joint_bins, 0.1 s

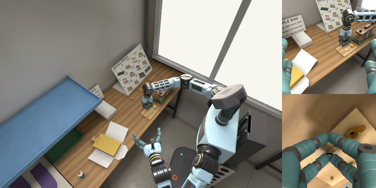R joints 71 30 -75 74 -107 90 11, 556 -169 36, 0 0 -100, -87 -50 0, 0, tips 19 -6 131, 19 6 131, -19 8 131, -19 -7 131. L joints 15 56 36 132 -71 80 -98, 394 239 403, 58 -75 -32, -79 -61 -1, 112, tips 19 66 131, 19 -66 131, -19 -66 131, -19 66 131. Torso joints 651. Base. Camera 260 596 1231, 26 -56 -78, -92 -40 -1

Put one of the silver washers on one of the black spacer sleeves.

130 140 132 147 128 128 134 0 128 128 128 128 128 128 128 128 128 128 128 128 128 128 128 128 128 128 128 255 128 128 128 128 128 128 128 128 128 128 128 128 128 128 128 128
